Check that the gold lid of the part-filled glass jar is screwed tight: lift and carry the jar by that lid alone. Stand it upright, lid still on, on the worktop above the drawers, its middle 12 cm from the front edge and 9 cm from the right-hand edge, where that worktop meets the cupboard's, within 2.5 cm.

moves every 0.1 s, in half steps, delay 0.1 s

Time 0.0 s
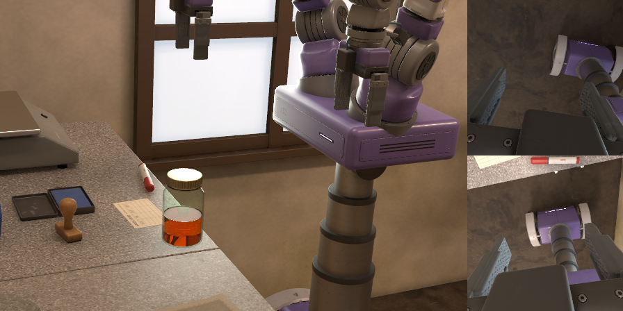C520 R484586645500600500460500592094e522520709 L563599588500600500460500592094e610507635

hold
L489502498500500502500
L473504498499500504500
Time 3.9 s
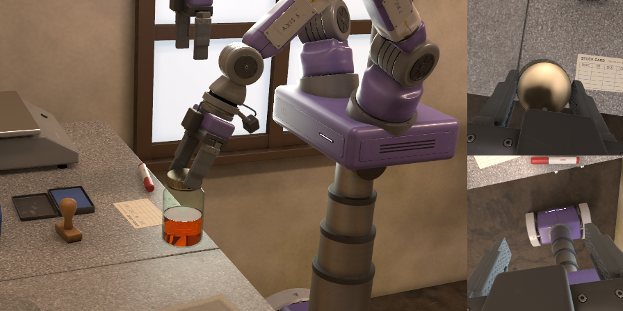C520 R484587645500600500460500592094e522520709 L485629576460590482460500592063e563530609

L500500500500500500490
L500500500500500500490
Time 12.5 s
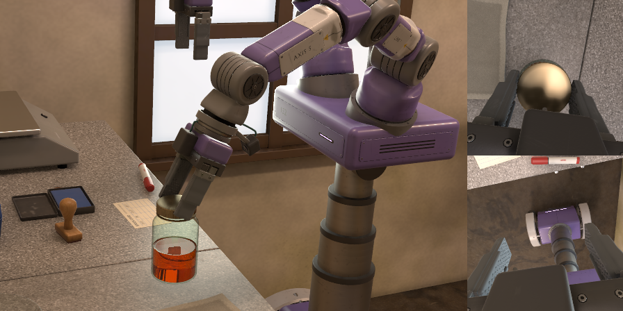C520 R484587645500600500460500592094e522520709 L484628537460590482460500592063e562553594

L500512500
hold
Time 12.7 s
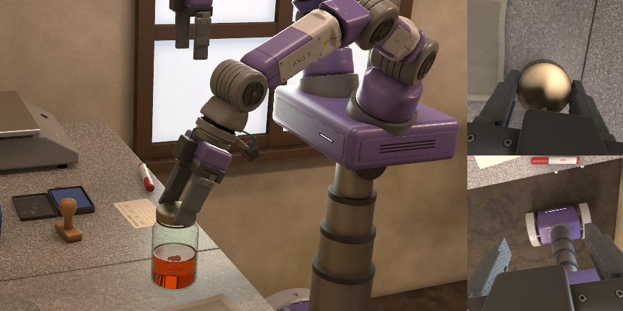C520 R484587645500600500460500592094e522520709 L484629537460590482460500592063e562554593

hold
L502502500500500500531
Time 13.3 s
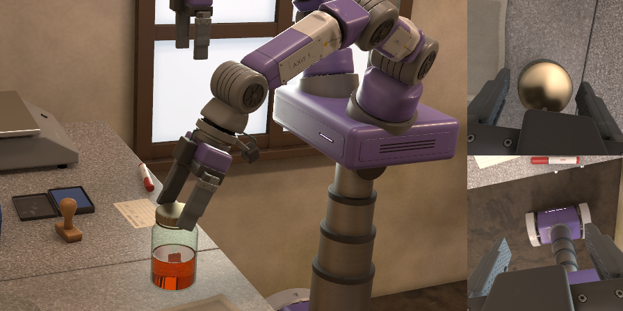C520 R484587645500600500460500592094e522520709 L484630537460590482460500592094e562554593

hold
L500498502
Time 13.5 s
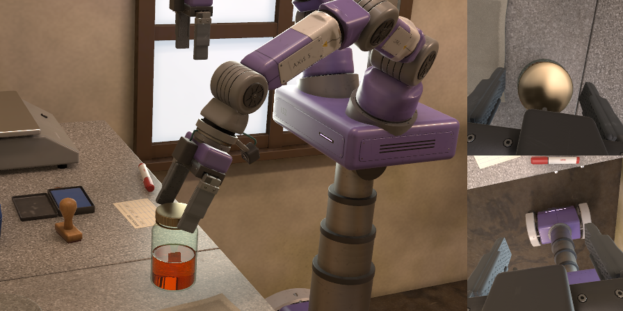C520 R484587645500600500460500592094e522520709 L484630537460590482460500592094e562554593

L505490503
L512476505
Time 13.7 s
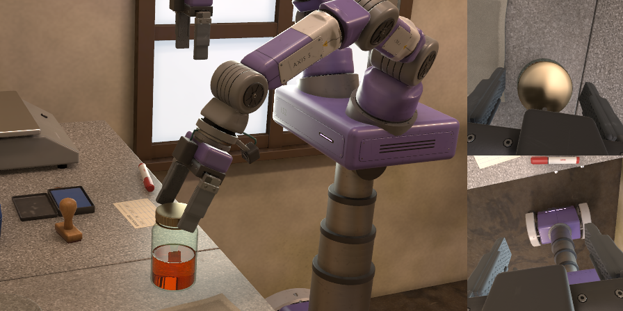C520 R484587645500600500460500592094e522520709 L484628537460590482460500592094e562553594

L523452511
L532434515e541446509
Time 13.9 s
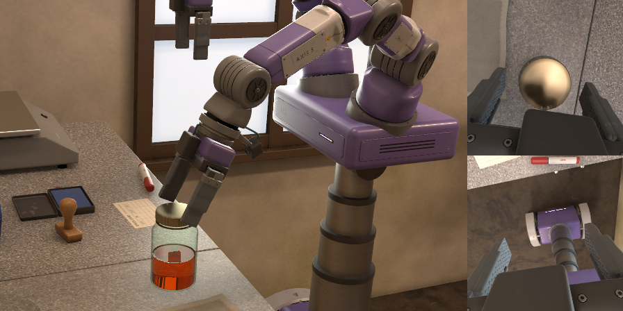C520 R484587645500600500460500592094e522520709 L487622538460590482460500592094e565549594

L539424517
L539430517
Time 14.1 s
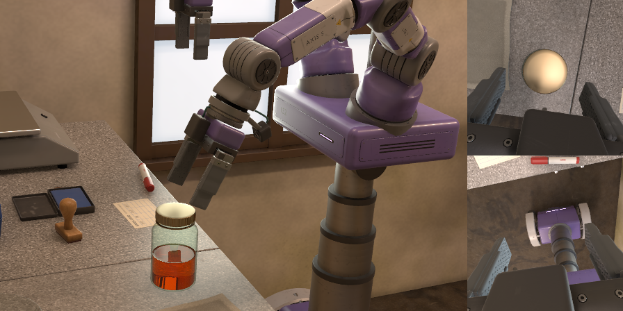C520 R484586645500600500460500592094e522520709 L492614540460590482460500592094e570542596

L530446513
L518468508
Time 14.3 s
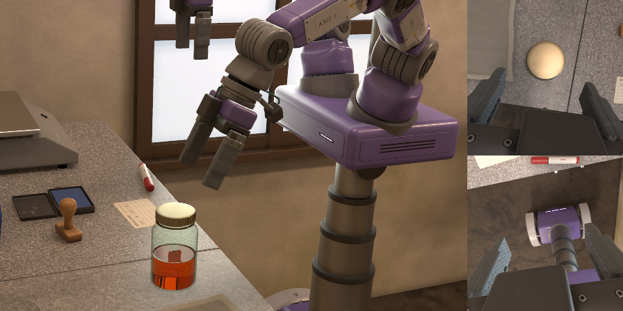C520 R484586645500600500460500592094e522520709 L494609542460590482460500592094e573537598

L509486504
hold
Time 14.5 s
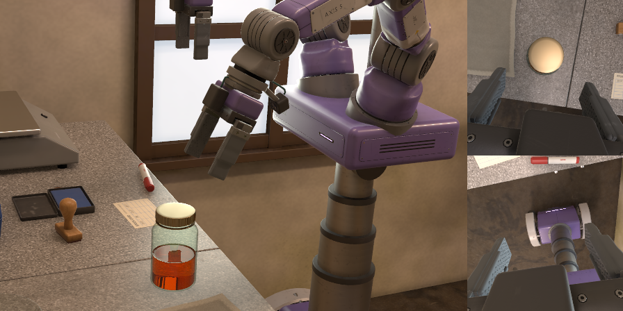C520 R484587645500600500460500592094e522520709 L495608542460590482460500592094e574536598

hold
hold
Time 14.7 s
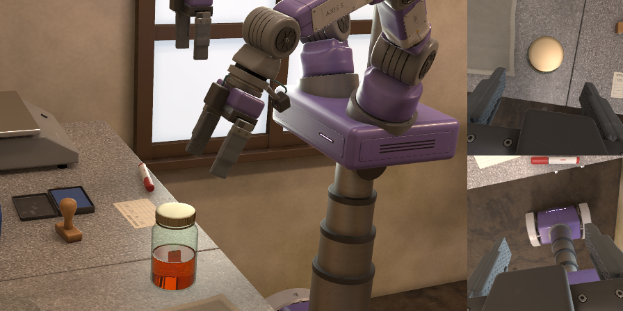C520 R484587645500600500460500592094e522520709 L495608542460590482460500592094e575536598

hold
hold
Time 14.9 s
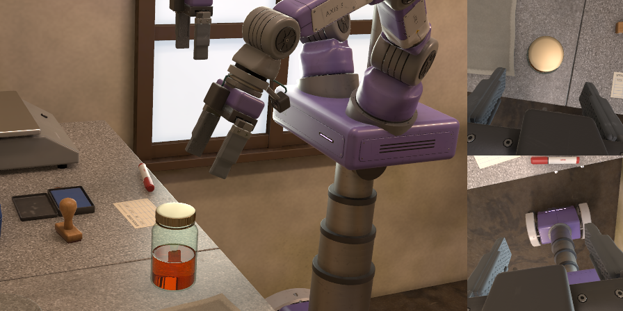C520 R484587645500600500460500592094e522520709 L495608542460590482460500592094e574536598

hold
hold
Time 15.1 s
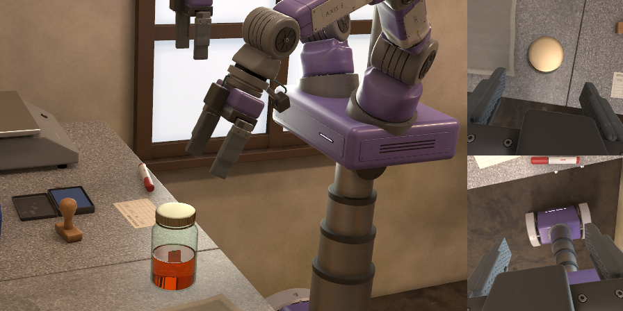C520 R484587645500600500460500592094e522520709 L495608542460590482460500592094e574536598

hold
hold
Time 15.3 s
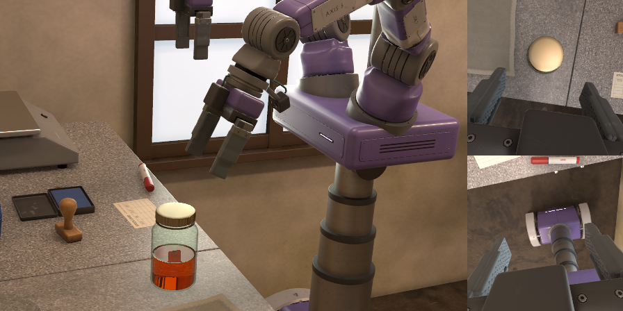C520 R484586645500600500460500592094e522520709 L495608542460590482460500592094e574536598

done
